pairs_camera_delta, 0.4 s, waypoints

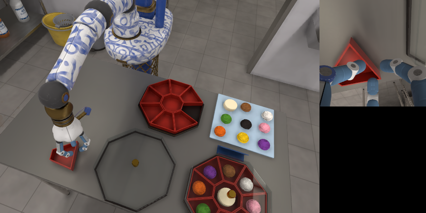R -303 149 707, -7 71 70, 50 63 -59, 26, tips 0 -21 146, 18 11 146, -18 10 147. Base. Camera 757, 7 -56 -83

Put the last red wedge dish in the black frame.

position x=-19 y=+10 z=+4 rotation rx=-0.7 ry=-1.6 rz=-1.7 grip=+1 thumb thumb_x=+0 thumb_y=+0 thumb_z=+0 index index_x=+0 index_y=+0 index_z=+0 middle middle_x=+0 middle_y=+0 middle_z=+0 | base forward=+0 left=+0 turn_left=+0.0
